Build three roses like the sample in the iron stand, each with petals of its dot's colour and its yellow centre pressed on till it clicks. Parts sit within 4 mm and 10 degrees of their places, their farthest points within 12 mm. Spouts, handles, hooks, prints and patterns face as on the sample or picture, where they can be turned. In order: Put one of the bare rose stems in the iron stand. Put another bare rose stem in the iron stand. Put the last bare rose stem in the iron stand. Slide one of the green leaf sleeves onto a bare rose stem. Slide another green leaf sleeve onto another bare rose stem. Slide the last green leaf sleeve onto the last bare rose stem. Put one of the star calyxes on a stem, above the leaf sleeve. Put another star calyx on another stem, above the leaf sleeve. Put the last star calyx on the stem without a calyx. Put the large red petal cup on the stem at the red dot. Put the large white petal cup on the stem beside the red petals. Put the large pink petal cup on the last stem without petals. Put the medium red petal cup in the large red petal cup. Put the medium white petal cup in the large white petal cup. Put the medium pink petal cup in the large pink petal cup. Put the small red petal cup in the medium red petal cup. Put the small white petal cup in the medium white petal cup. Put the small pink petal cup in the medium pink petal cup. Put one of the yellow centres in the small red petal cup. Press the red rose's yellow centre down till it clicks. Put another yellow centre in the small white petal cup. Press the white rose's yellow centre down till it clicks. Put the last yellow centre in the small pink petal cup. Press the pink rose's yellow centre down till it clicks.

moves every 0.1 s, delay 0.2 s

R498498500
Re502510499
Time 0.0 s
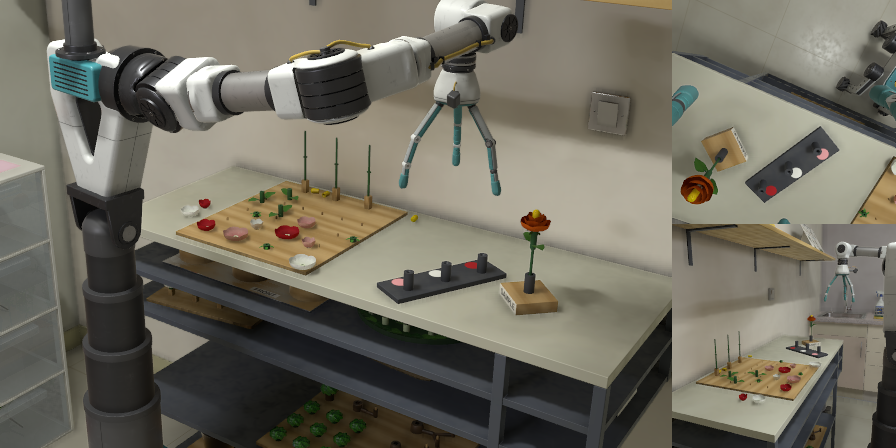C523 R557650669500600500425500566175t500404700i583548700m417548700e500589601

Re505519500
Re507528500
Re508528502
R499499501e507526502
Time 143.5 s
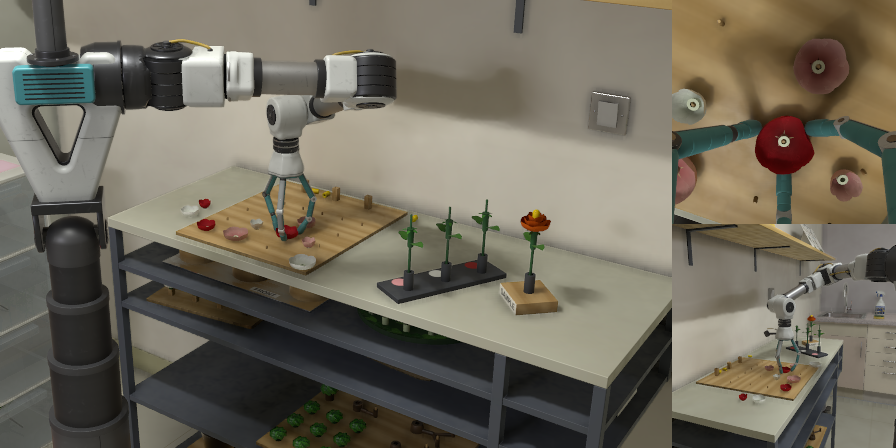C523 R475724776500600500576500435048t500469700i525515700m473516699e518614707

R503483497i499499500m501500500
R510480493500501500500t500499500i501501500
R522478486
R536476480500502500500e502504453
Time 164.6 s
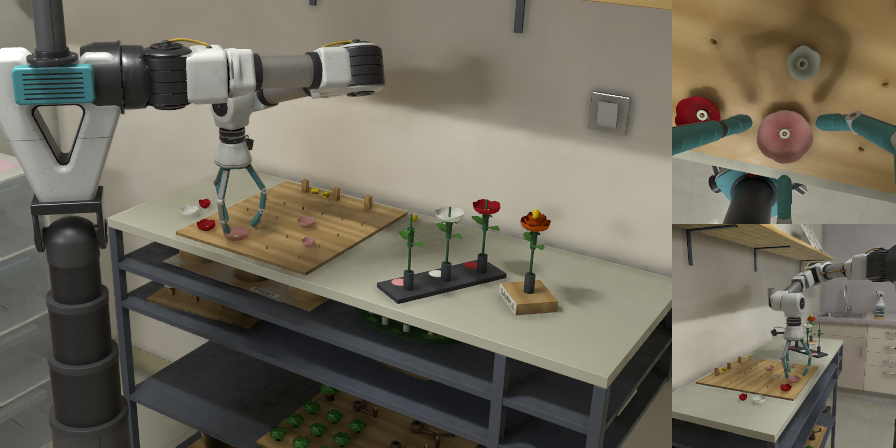C523 R445718774500600500563500422070t500459700i536521700m464521699e513613727

hold
R500499497
hold
hold
R499499499
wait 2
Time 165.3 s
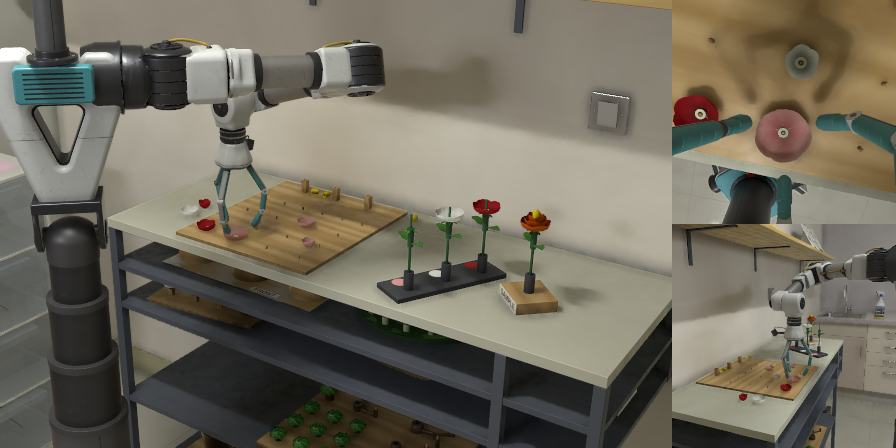C523 R445718773500600500563500422070t500459700i536521700m464521699e513613726

R498503499
R498508499
R499512499
R499512499
R499510499
R499508498
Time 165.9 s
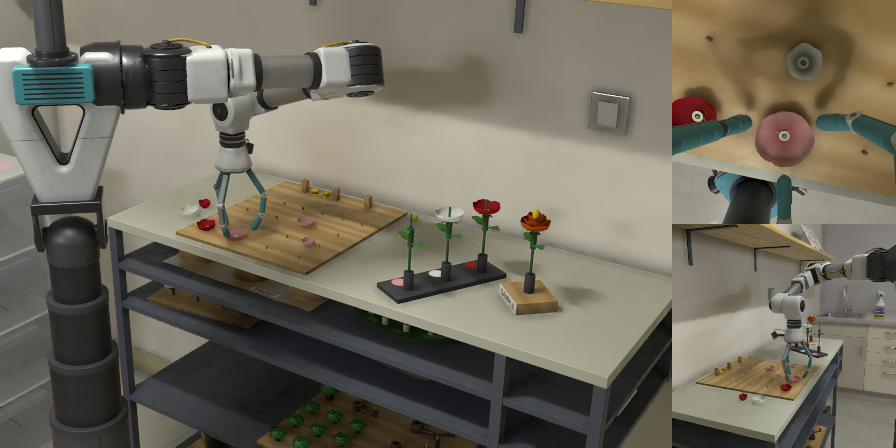C523 R445721773500600500563500422070t500459700i536521700m464521699e512614728

R499505499
hold
hold
hold
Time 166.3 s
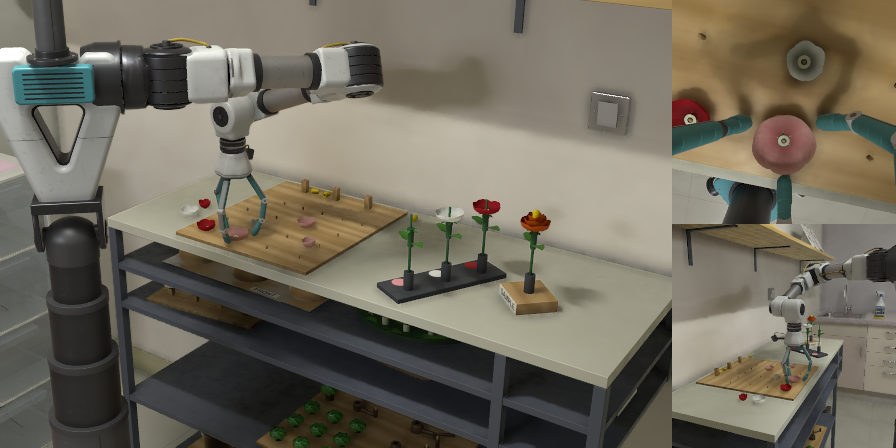C523 R445724773500600500563500422070t500459700i536521700m464521699e512614729

Rt500503500i497499500m502498500
Rt500505500i496497500m504497500
Rt500505500i496497500
Rt500505500i496497500m504498500
Rt500505500i495498500m504498500
Rt500502500i498499500m502499500
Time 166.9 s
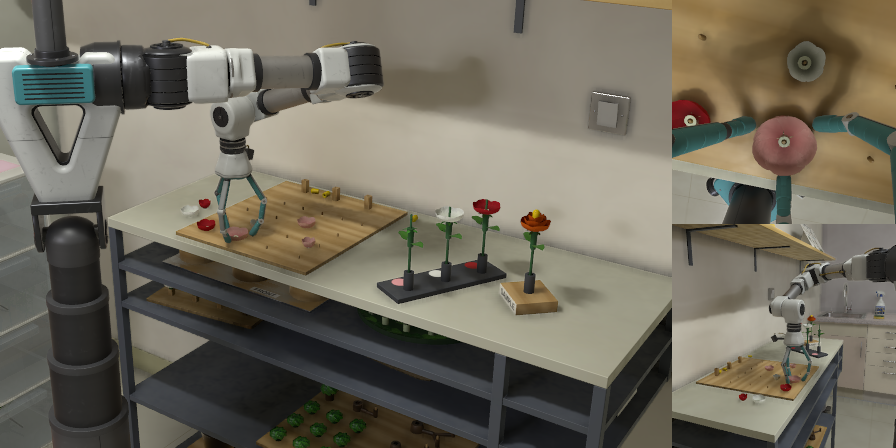C523 R445724773500600500563500422060t500464700i532518700m468518699e512614729

Rt500502500i498499500m502499500
Rt500502500i498499500
Rt500501500i499499500m502499500
hold
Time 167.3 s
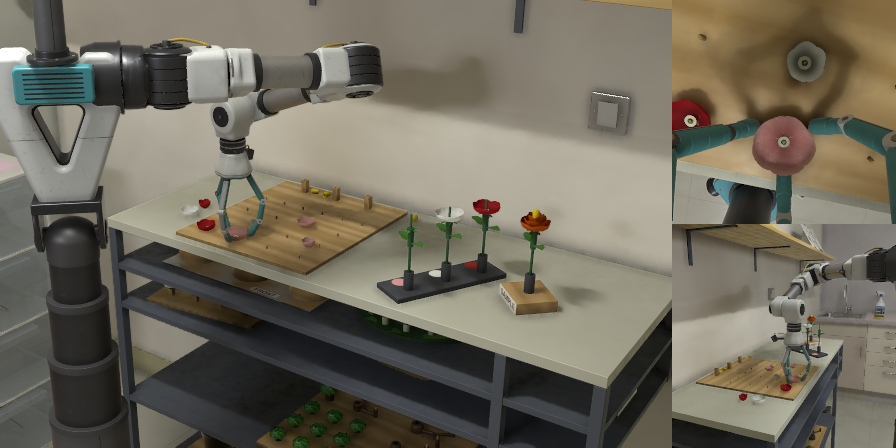C523 R445724773500600500563500422053t500468700i529517700m471517700e512614729

hold
R499493498
R500486498
R505481494
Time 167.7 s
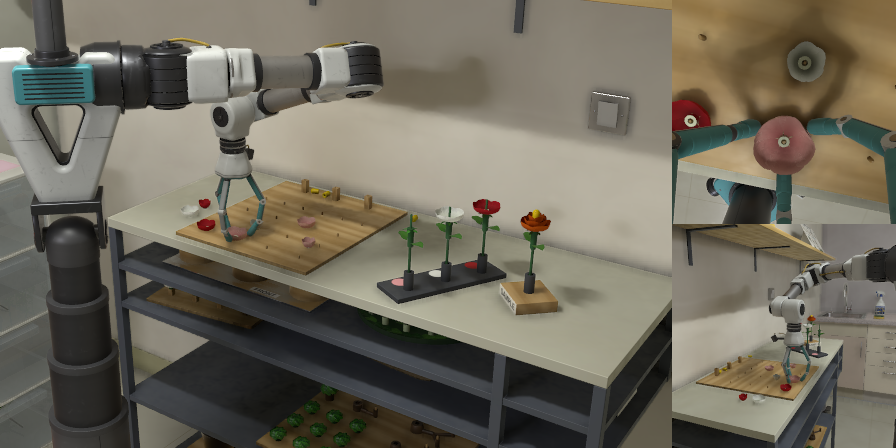C523 R445724773500600500563500422051t500468700i528516700m472516700e512614729

R513479487
R526477477
R538475469
R546474463e514499414
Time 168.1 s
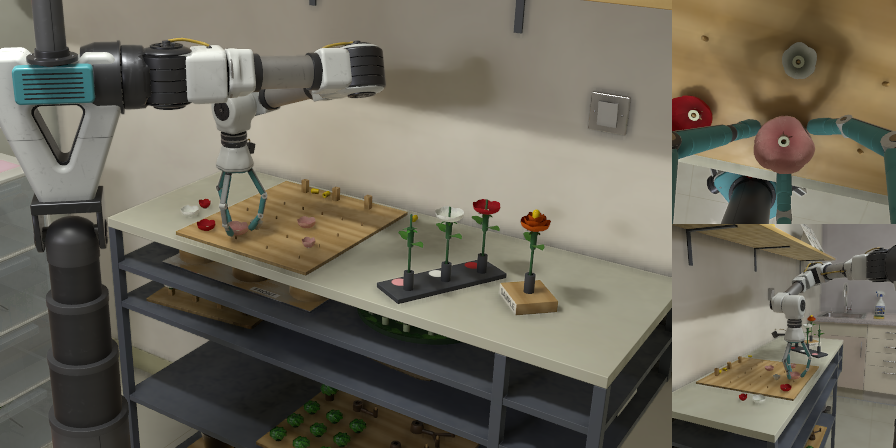C523 R447718771500600500563500422051t500468700i528516700m472516700e515613720

R550474459e509500407
R550473458e502502404
R551473458e494501407
R551473459e488499411
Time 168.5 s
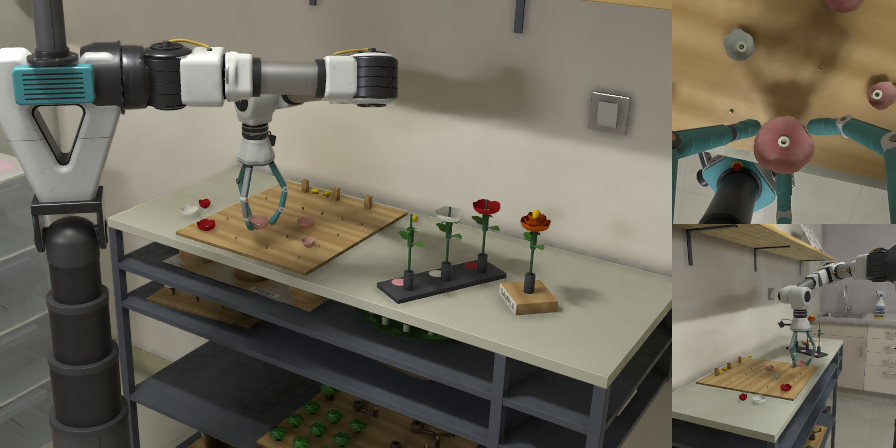C523 R463710760500600500563500422051t500468700i528516700m472516700e519613691

R551473459e482497417
R551474458e478495423
R551473458
R552474458
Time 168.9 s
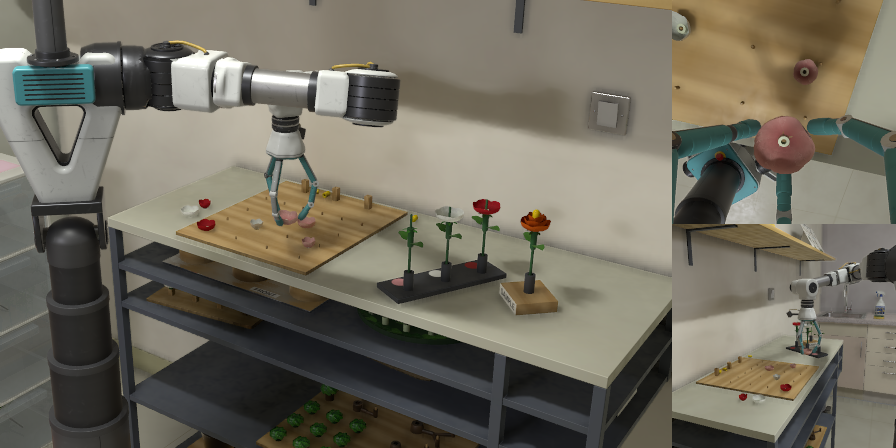C523 R480701746500600500563500422051t500468700i528516700m472516700e514612662

R552473459e471492444
R552473460e472494453
R551473460e473494459
R551473460e475493465
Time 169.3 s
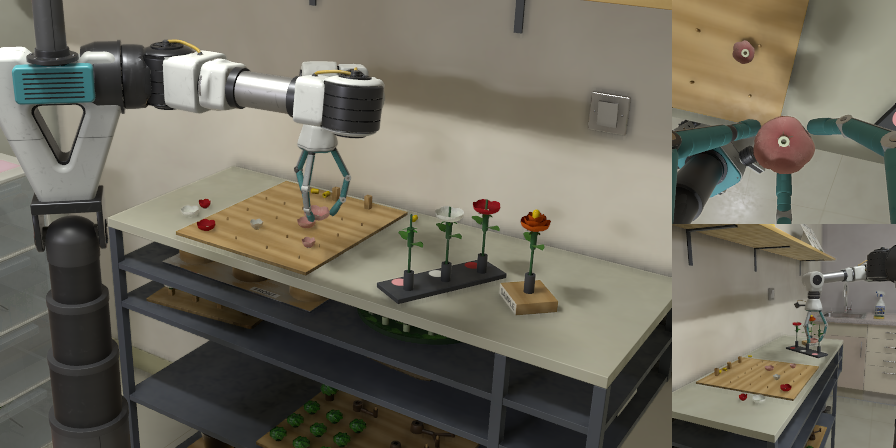C523 R500691731500600500563500422051t500468700i528516700m472516700e504609642

R549475461e478493472
R538481470
R525487481
R514491489
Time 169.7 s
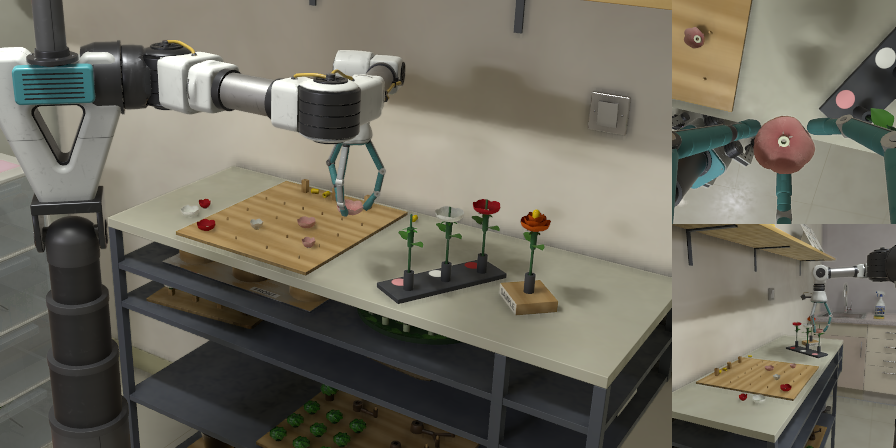C523 R516684719500600500563500422051t500468700i528516700m472516700e496607631

R510493493
R509493493e499519498
R510493493
R510494493
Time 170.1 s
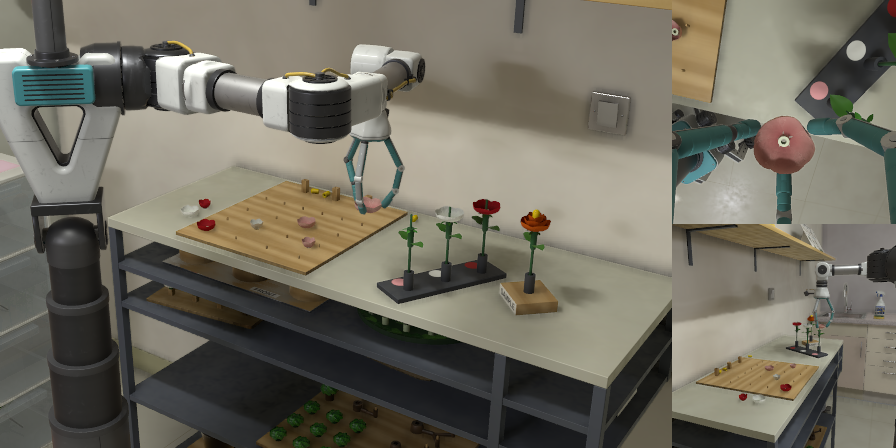C523 R521681715500600500563500422051t500468700i528516700m472516700e494607629

R510494493
R509494493
R515490489
R521488484
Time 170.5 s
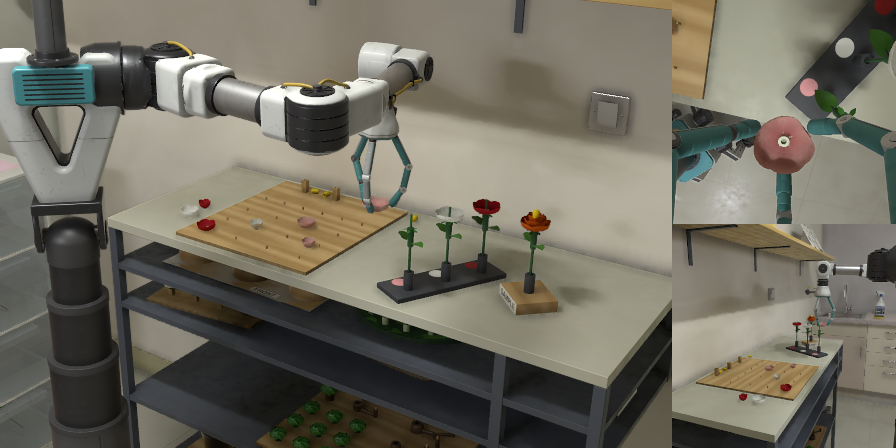C523 R525679712500600500563500422051t500468700i528516700m472516700e494610628

R522487483e502596520
R517490486e503610529
R510494492e504580528
Re504538520
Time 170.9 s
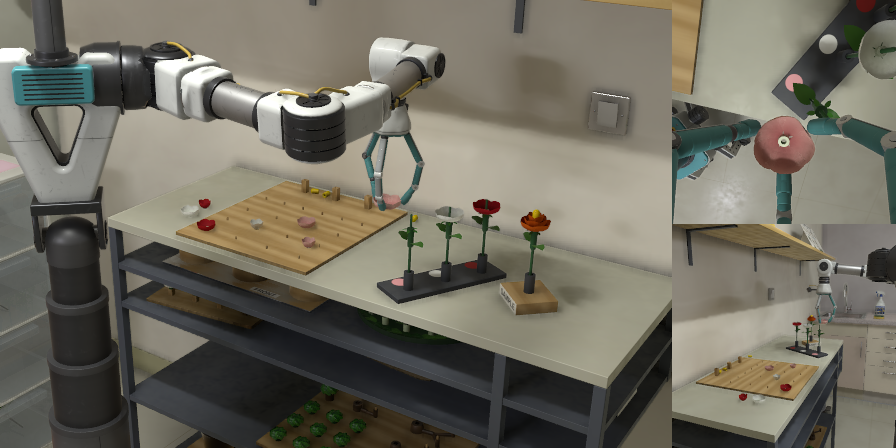C523 R533676706500600501563500423051t500468700i528516700m472516700e493629630

R500497500
hold
hold
hold
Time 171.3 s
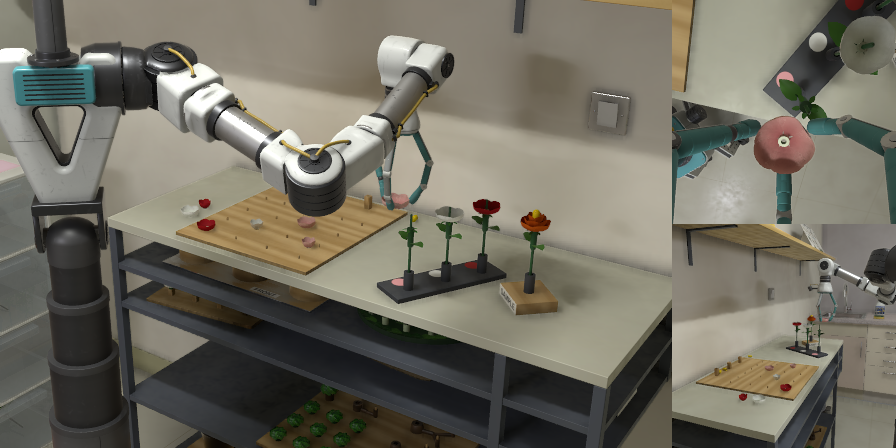C523 R534675705500600500563500422051t500468700i528516700m472516700e493638634

hold
R498499501
R497500502
hold
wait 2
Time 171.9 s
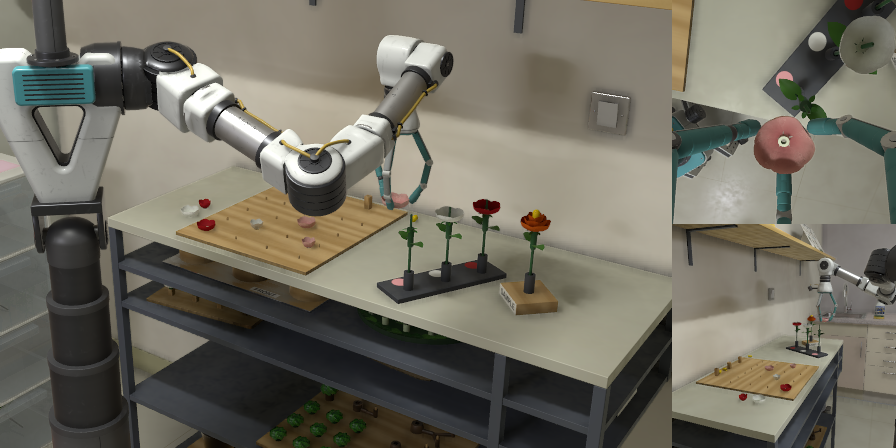C523 R534675705500600500563500422051t500468700i528516700m472516700e493638634

hold
R508502503e506490503
R517505506e509480502
R524507508e512473503
R524507508e512472504
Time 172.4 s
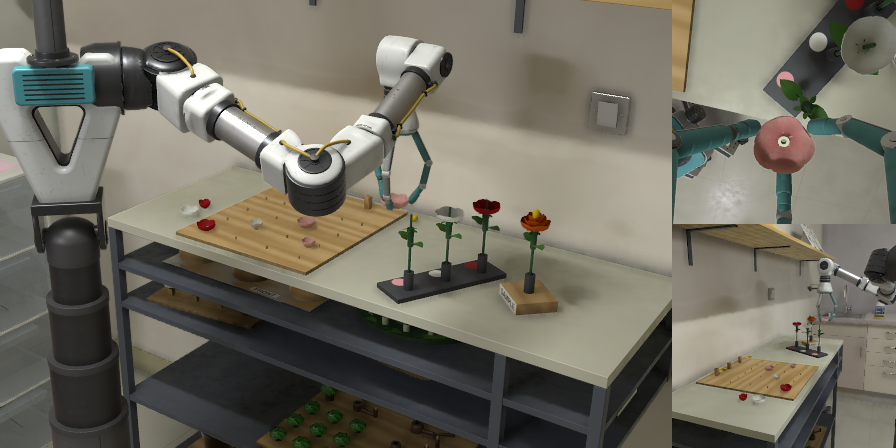C523 R535676706500600500563500422051t500468700i528516700m472516700e494636634

R516506506e508478502
R508505503e505483501
R501505502e502488499
R499505501e501489498
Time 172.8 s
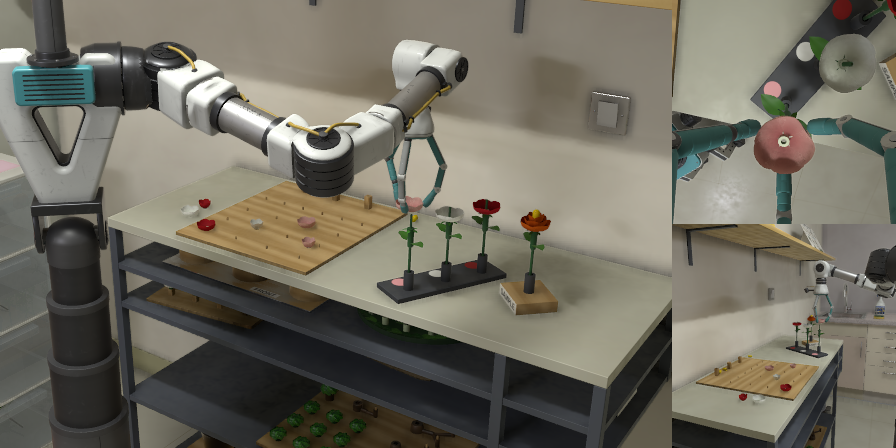C523 R543679708500600500563500422051t500468700i528516700m472516700e497628634

R498506501e500490497
R498507501e501490499
R498509501e501491499
R498513501e501494500
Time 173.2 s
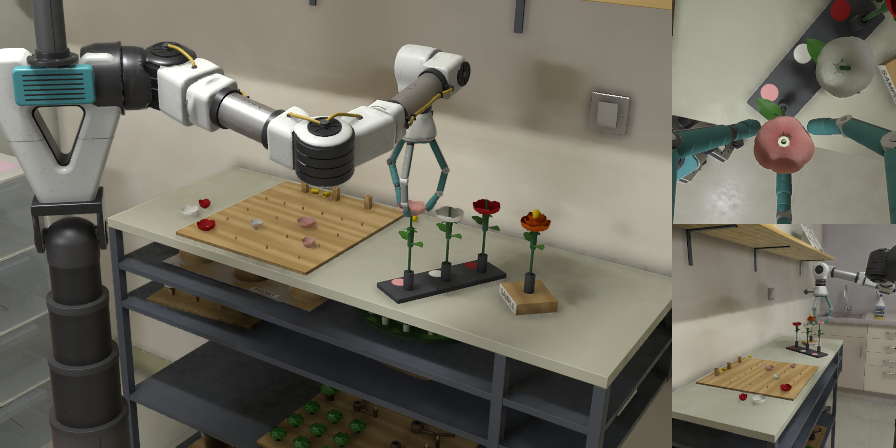C523 R543681708500600500563500422051t500468700i528516700m472516700e497624633

R498515500
R498514501
R498510501
hold
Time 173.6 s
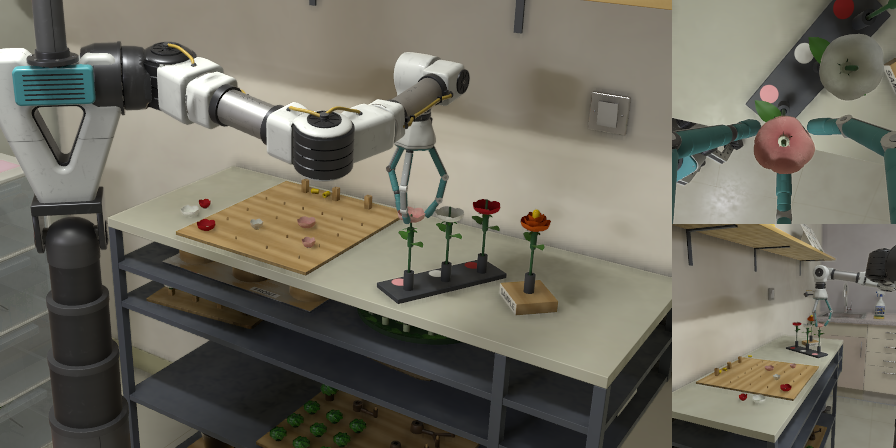C523 R543685708500600500563500422051t500468700i528516700m472516700e496623632

hold
hold
hold
Rt500495500i504503500m496502500
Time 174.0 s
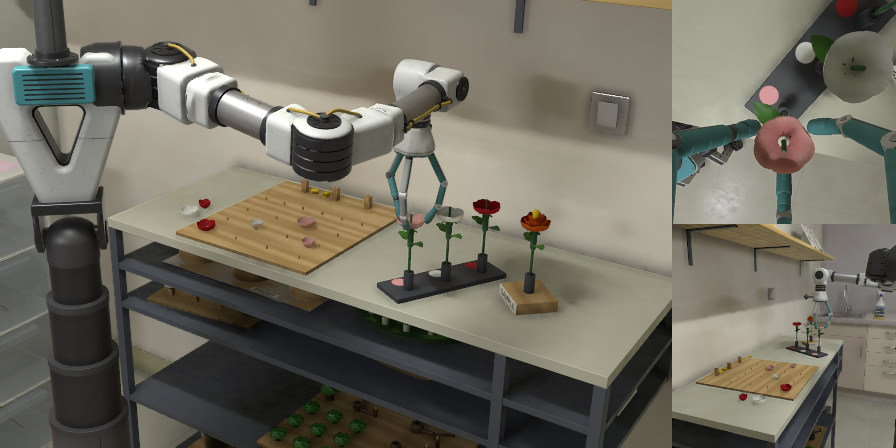C523 R543687708500600500563500422051t500468700i528516700m472516700e496623632

Rt500491500i507504500m493504500
hold
Rm496502500
hold
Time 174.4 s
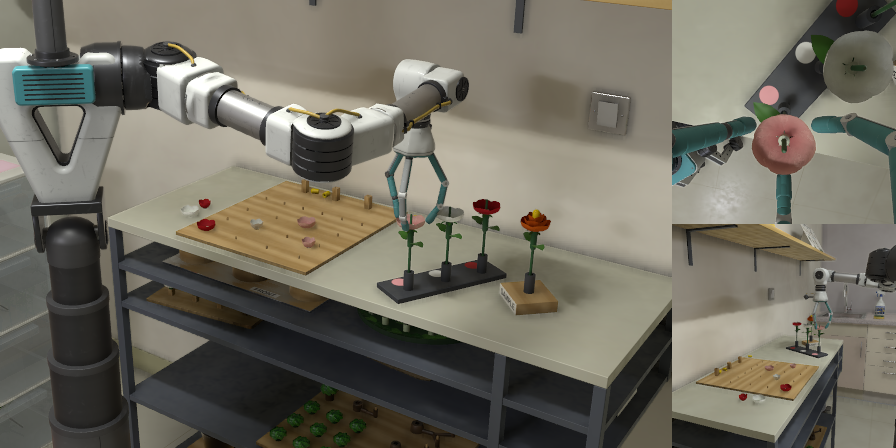C523 R543687708500600500563500422065t500460700i534519700m466519699e496623632

hold
hold
hold
hold
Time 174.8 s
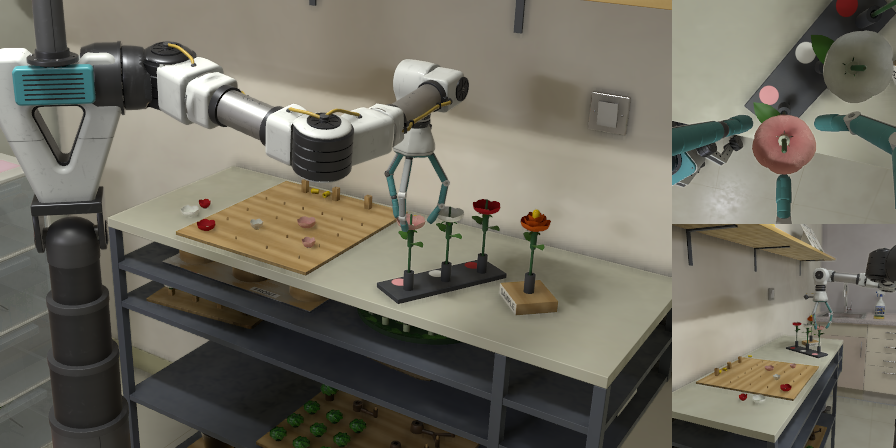C523 R543687708500600500563500422067t500460700i535520700m465520699e496623632

hold
hold
hold
hold
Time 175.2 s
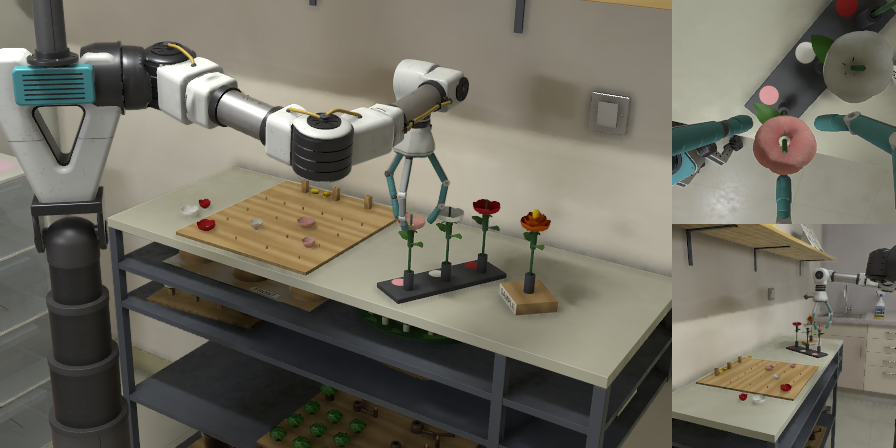C523 R543687708500600500563500422067t500460700i535520700m465520699e496623632

hold
R499492501t500501500i499500500m501500500
R498486502t500502500i498499500m502499500
R492479505t500503500
R483478511i498499500m502499500e505483503
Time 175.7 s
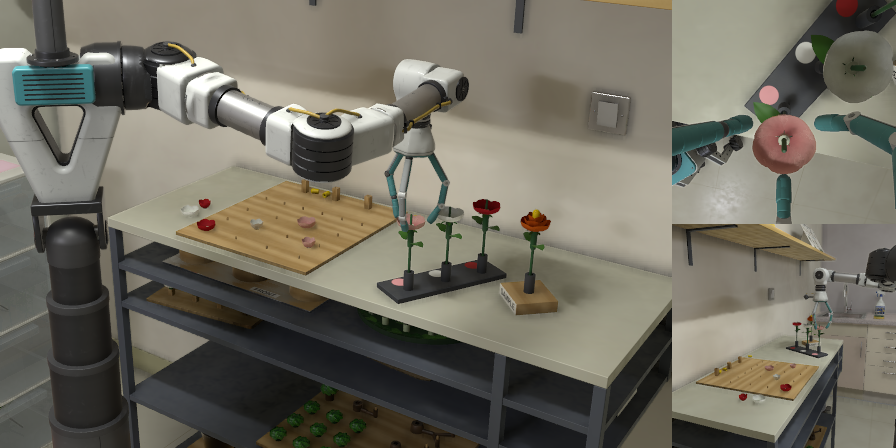C523 R543686708500600500563500422066t500460700i534520700m465520699e496622632

R469484521i499500500e507482506
R456493530e508486507
R446501537e511496513
R441505540e514502519
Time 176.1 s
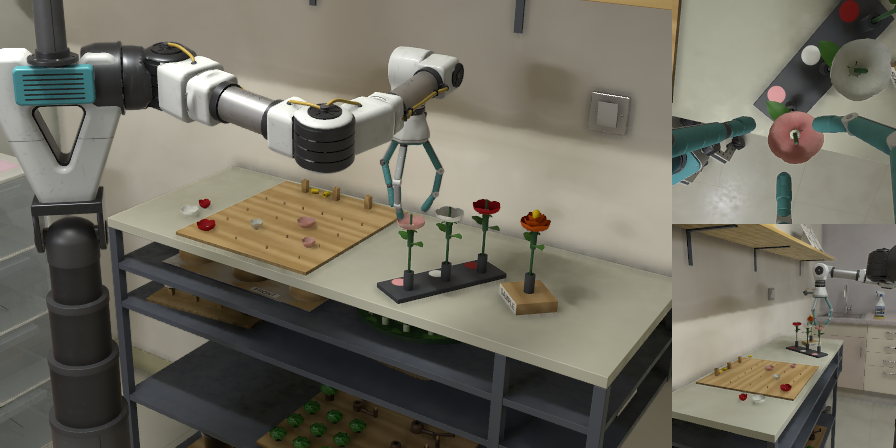C523 R537680712500600500563500422062t500463700i532519700m467519700e497617632

R439506541e517503524
R439507541e519504528
R438509541e521505533
R439510541e523503539
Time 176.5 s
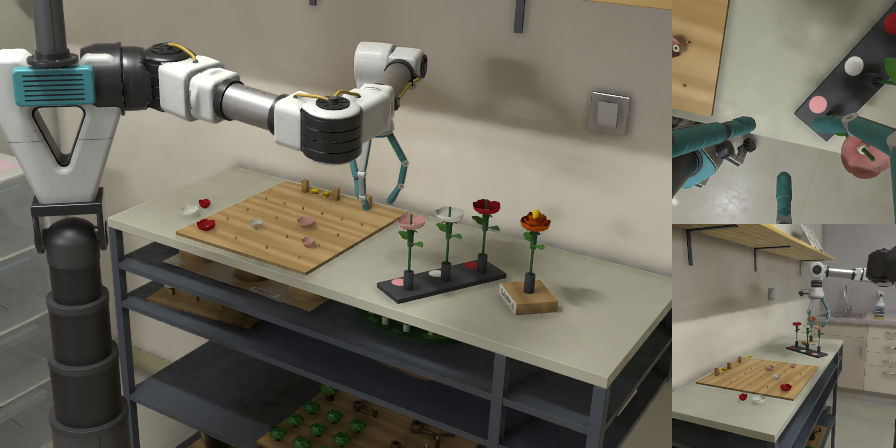C523 R518682725501600500563499422062t500463700i532519700m467519700e502617639

R439512541e524503544
R439513541e525501550
R440514541e524501556
R440516540e523498561
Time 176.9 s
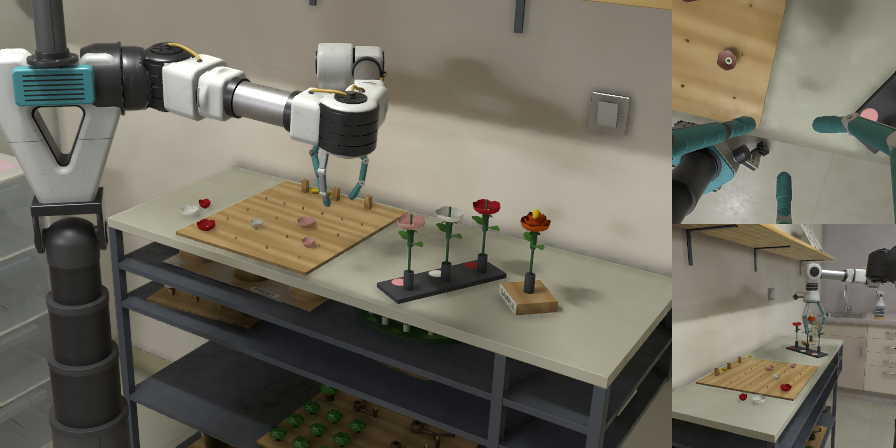C523 R498686738501600500563499422062t500463700i532519700m467519700e510618653

R441518539e520497566
R441520539e517494572
R441522539e513492577
R442523538e507491581
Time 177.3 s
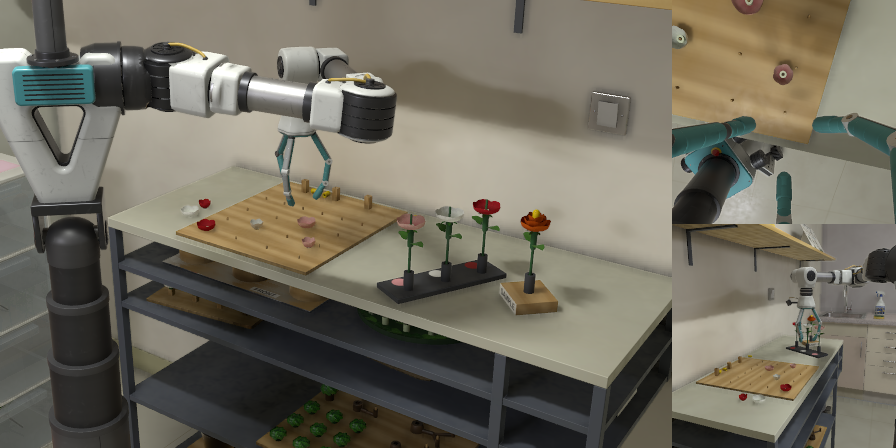C523 R478692752501600500563499422062t500463700i532519700m467519700e517617676

R442525538
R443526537
R443527537
R443527536
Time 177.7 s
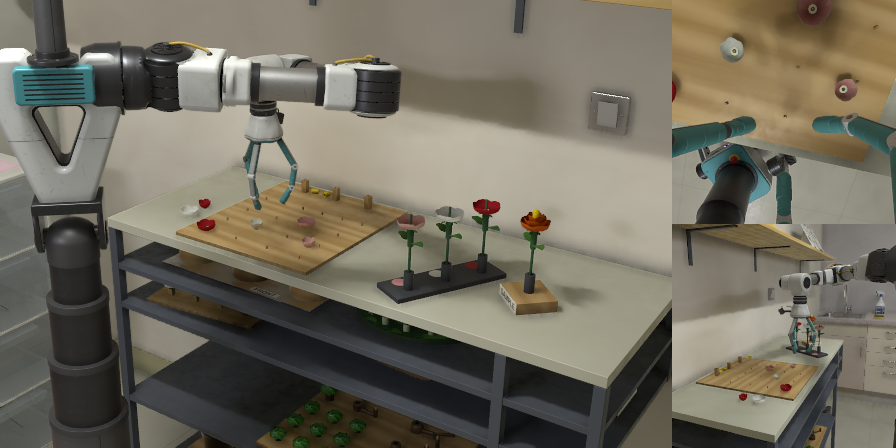C523 R459700765501600499563499422062t500463700i532519700m467519700e518613706

R444527535
R446526534e471497573
R453522530e469498562
R460519525
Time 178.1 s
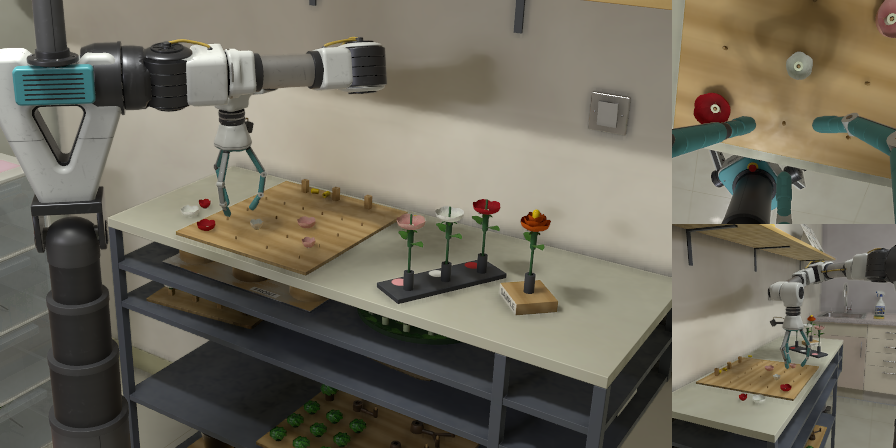C523 R440710777501600499563499422062t500463700i532519700m468519700e509611735

R470513518
R479510511
R488504506
hold
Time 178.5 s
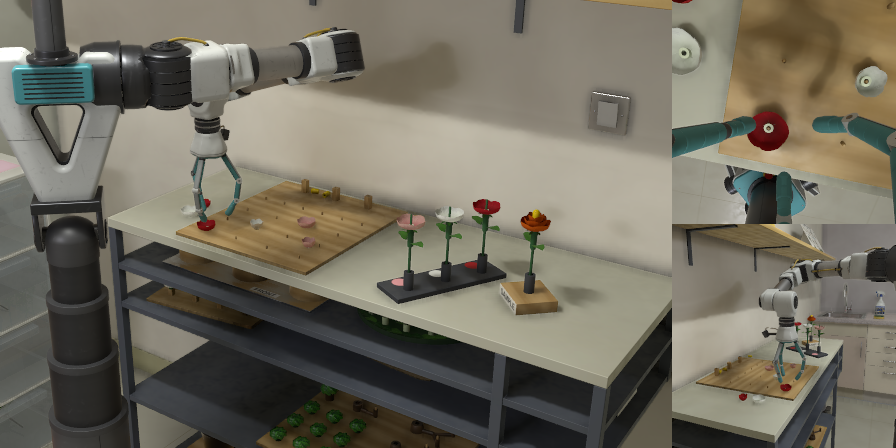C523 R428716786501600499563499422062t500463700i532519700m468519700e500611750

hold
hold
hold
hold
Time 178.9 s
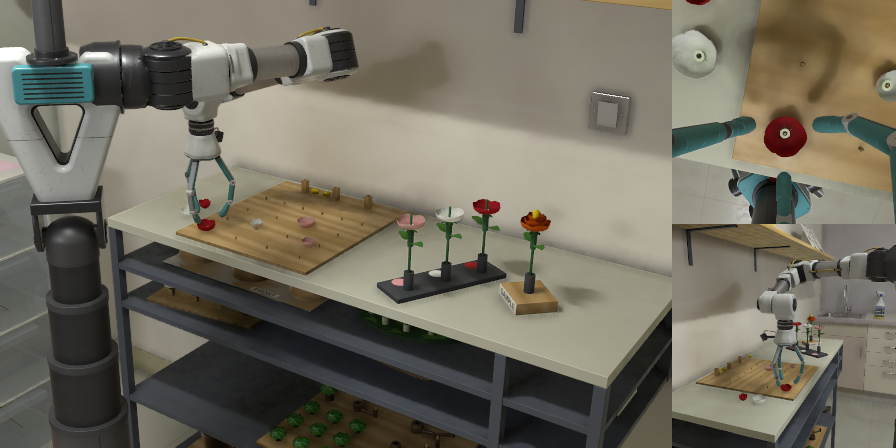C523 R426717787500600500563500422062t500463700i532519700m468519700e499612751

R500499498
R500499497
hold
hold
hold
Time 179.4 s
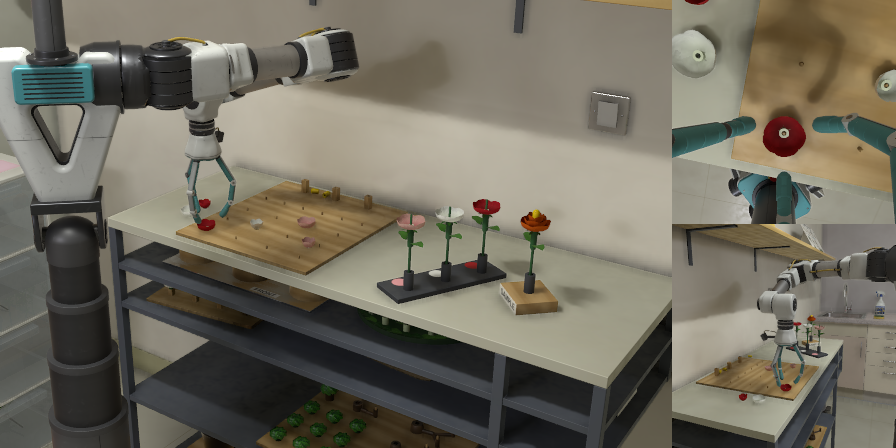C523 R426717787500600500563500422062t500463700i532519700m468519700e500612751

R499503499
R499508498
R499512498
R499512499
R499510499
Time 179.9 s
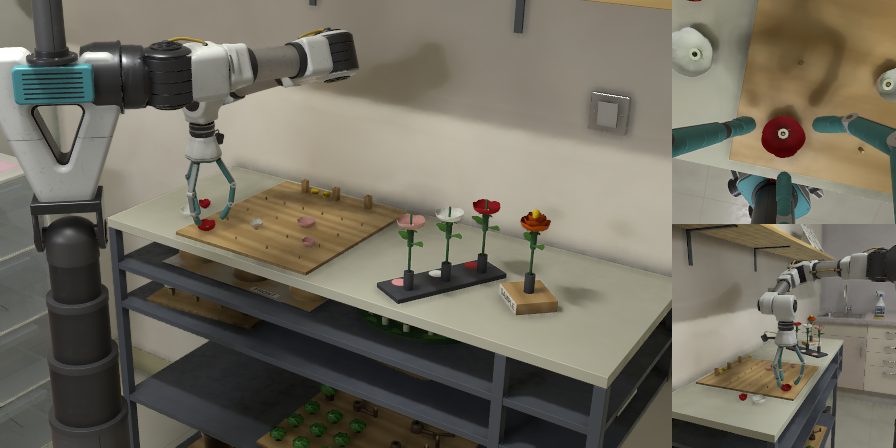C523 R426720786500600500563500422062t500463700i532519700m468519700e499613751

R499508499
R499505499
hold
hold
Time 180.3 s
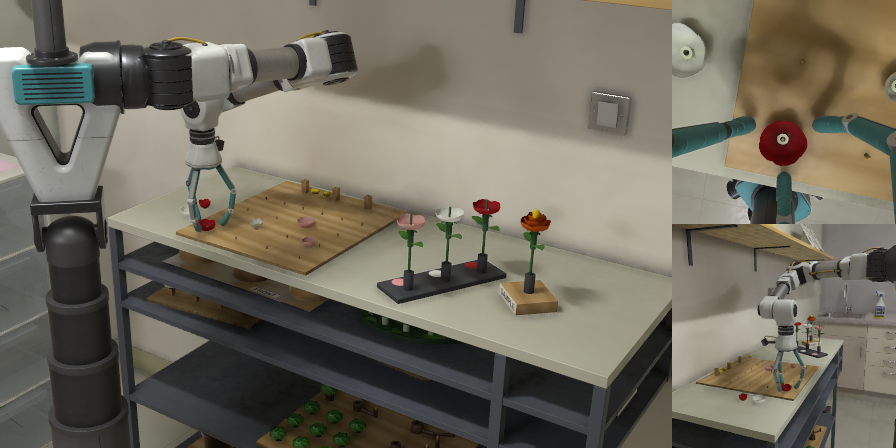C523 R426723786500600500563500422062t500463700i532519700m468519700e499614752

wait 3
Rt500506500i495497500m505497500
Rt500511500i490494500m510494500
Rt500502499i498498499m502499499
Rt500502500i499499500m501500500
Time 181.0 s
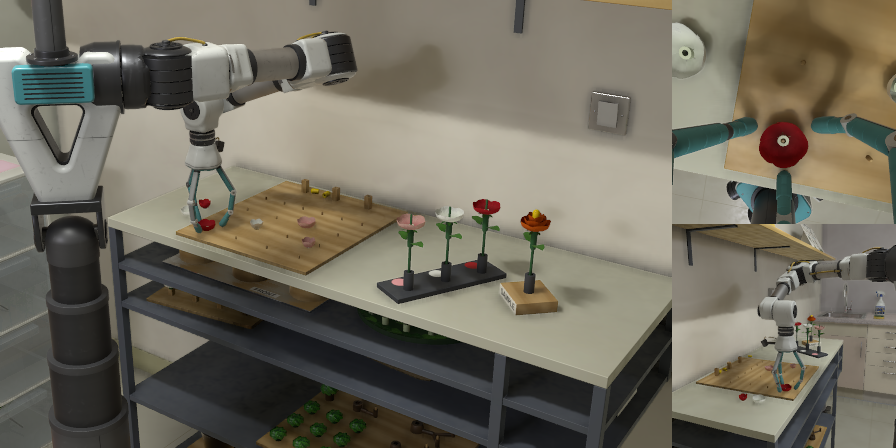C523 R426723786500600500563500422050t500469700i527516700m473516700e499614752

Ri499500500m501500500
Rt500503500i497498500m503498500
Rt500502500i498499500m501499500
Ri498499500m501499500
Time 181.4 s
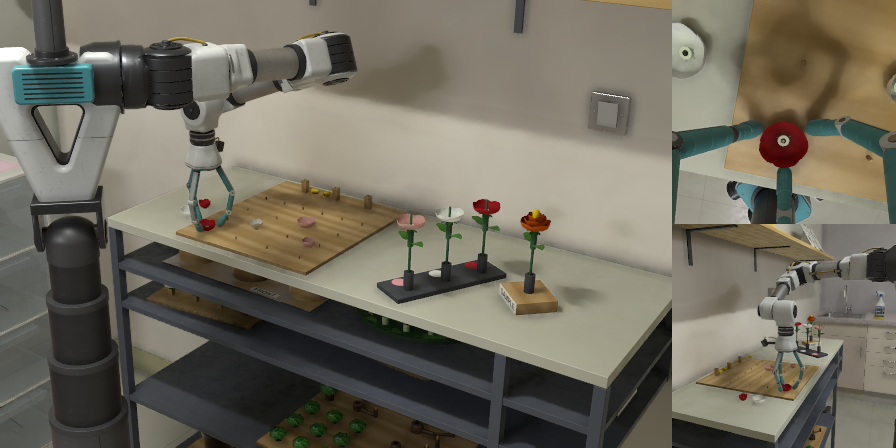C523 R426723786500600500563500422044t500471700i525514700m475515699e499614752

Rt500502500m501499500
Ri499499500
Rt500502500i498499500m501499500
Rm502499500
Rt500502500i498499500
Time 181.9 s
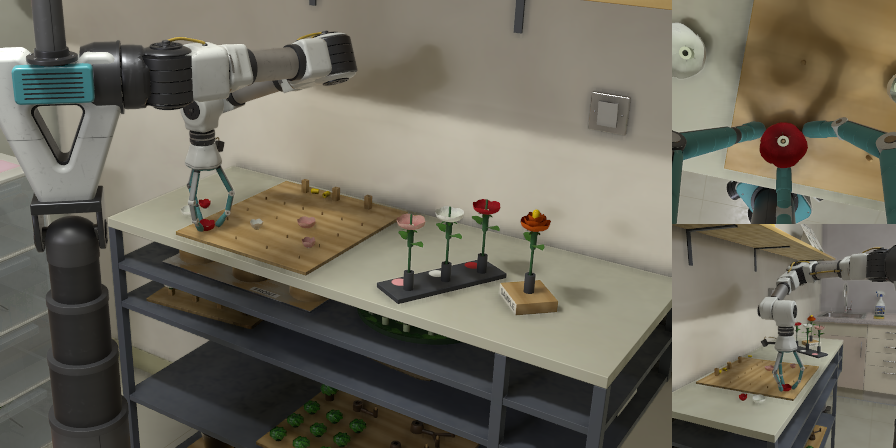C523 R426723786500600500563500422041t500473700i523514700m476514699e499614752

hold
Rm501499500
hold
R499498499
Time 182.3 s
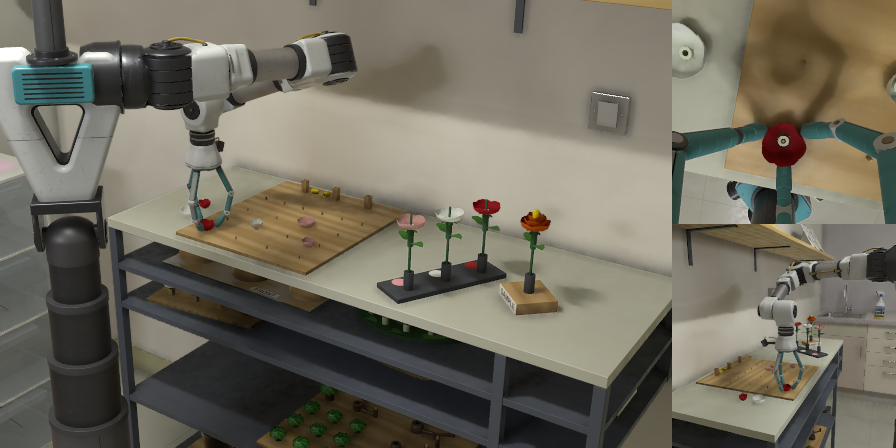C523 R426723786500600500563500422037t500475700i521513699m478513699e499614752

R499493499
R500487498t500499500
R507482495
R517481491
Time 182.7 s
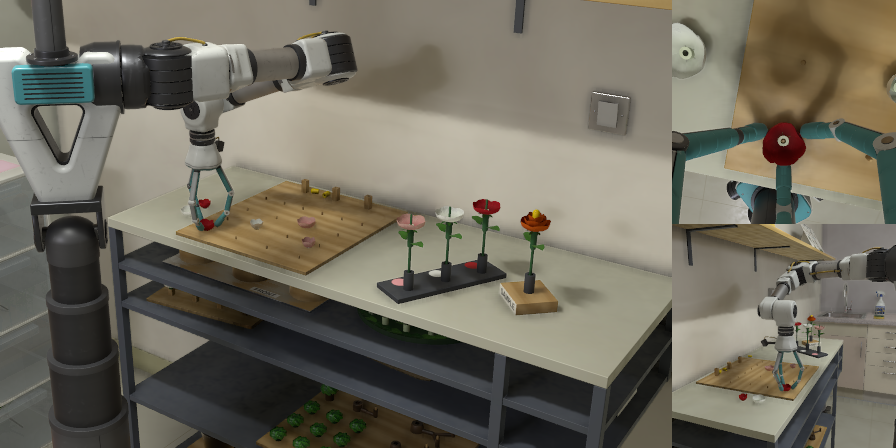C523 R426722786500600500563500422037t500475700i521512699m478512699e499613752

R533481485
R546481480
R557480476
R561480474
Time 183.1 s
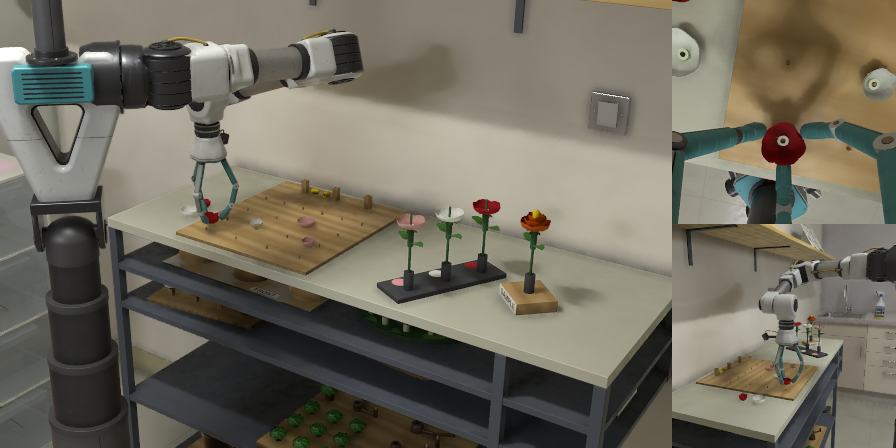C523 R433716784500600500563500422037t500474700i521512699m478512699e506612741

R563481473
R563481473
R563481473e515507417
R563480473e509509420
